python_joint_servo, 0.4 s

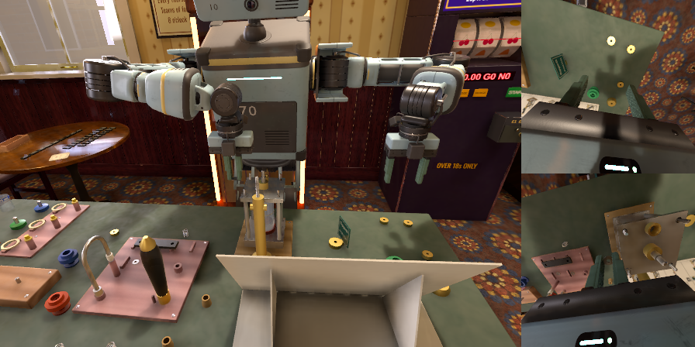R joints 120 20 -100 115 -85 80 -88, 378 -34 981, 0 0 -100, -3 100 0, 16. L joints 117 89 -100 126 88 -87 38, 345 420 962, 0 0 -100, 0 100 0, 70. Torso joints 454. Base. Camera 1042 137 1346, -87 -13 -47, -12 99 -5
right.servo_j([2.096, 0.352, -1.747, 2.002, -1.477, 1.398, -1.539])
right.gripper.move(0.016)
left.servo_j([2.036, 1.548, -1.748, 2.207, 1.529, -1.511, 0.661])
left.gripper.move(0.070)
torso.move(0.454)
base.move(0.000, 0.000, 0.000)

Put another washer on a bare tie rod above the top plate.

right.servo_j([2.108, 0.248, -1.713, 2.030, -1.460, 1.402, -1.379])
right.gripper.move(0.000)
